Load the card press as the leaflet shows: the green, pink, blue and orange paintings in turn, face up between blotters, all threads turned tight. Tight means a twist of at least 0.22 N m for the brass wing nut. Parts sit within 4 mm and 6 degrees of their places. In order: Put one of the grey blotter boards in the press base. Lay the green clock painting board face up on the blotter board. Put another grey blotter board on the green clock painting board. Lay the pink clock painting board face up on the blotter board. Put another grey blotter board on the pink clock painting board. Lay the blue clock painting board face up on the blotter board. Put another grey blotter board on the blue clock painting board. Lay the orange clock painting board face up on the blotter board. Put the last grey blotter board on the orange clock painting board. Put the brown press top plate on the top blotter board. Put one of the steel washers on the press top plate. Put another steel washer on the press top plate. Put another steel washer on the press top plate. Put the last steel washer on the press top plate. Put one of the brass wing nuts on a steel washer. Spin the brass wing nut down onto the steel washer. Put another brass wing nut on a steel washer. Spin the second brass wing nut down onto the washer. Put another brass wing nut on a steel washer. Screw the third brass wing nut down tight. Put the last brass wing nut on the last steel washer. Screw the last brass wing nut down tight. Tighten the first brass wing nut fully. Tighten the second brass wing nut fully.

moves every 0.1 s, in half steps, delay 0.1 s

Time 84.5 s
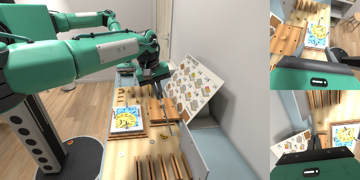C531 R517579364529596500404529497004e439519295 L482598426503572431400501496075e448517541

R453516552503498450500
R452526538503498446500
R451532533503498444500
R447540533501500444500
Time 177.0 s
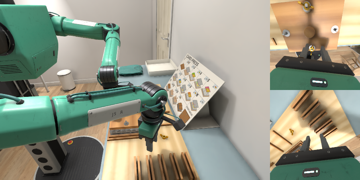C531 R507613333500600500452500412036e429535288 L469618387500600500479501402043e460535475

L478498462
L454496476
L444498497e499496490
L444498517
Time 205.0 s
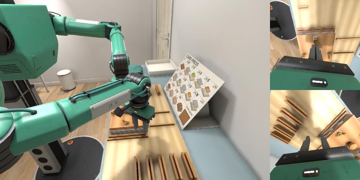C531 R497613353501600500422501562038e429547291 L478612409500600500598500481003e460535498

L498510502
L498508502
L498506502
hold
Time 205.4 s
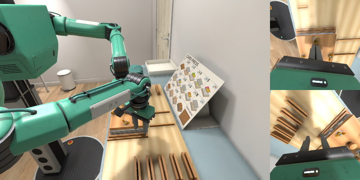C531 R497613353501600500422501562038e429547291 L478615410500600500598500481003e460536498

hold
hold
hold
L498502502
L498506502
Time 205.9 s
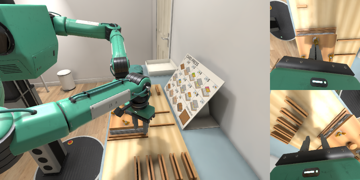C531 R497613353501600500422501562038e429547291 L478615410500600500598500481003e460537498

L498510502
L498508502
L498504502
L498500502500500498540
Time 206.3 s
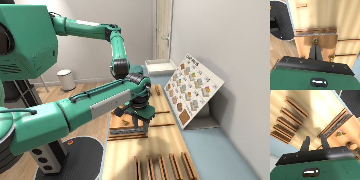C531 R497613353501600500422501562038e429547291 L478617409500600500598500481003e460538497

hold
hold
hold
L496498502
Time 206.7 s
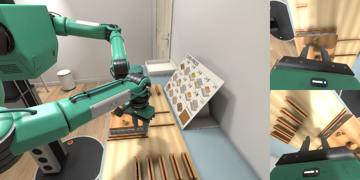C531 R498613353501600500422501562038e429547291 L478617410501600500598499481043e460538497

L484498502
L470500501e500498502
L458500502e500498504
L453498508e499500510
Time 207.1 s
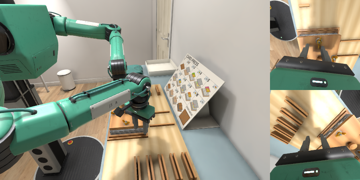C531 R498613353501600500422501562038e429547291 L473618409501600500598499481043e460537498

L459500526e498500526
L472500546
L493498556
L515498556
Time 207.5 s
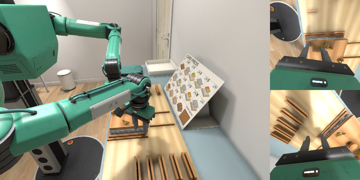C531 R497613352501600500422501562038e429547291 L468618417501600500598499480043e459536506

L532500541500500502500
L544500518
L543498488
L533498465
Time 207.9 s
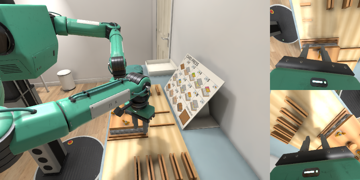C531 R497613353501600500422501562038e429547291 L475618422500600500598500480042e458536509

L511498451
L489498447
L468498455
R498496502 L456498472
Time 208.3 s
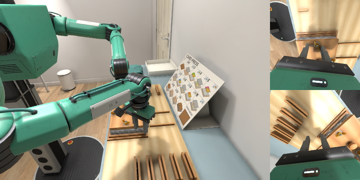C531 R498613353501600500422501562038e429547291 L475618411500600501598500481043e460538499

L452498501
L455498528e498496526
L473500550e496492544
L496500558
